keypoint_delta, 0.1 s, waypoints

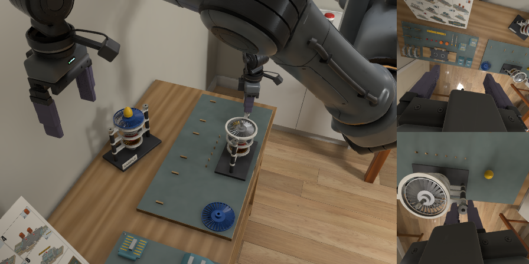R 203 836 1047, 0 100 0, 4 0 100, 21. L -210 417 499, 0 100 0, 32 0 95, 94. Base. Camera 1042, 2 68 73, 100 -3 0

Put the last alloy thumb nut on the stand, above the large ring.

R500508500501500520499500480 L500499500 B500500500
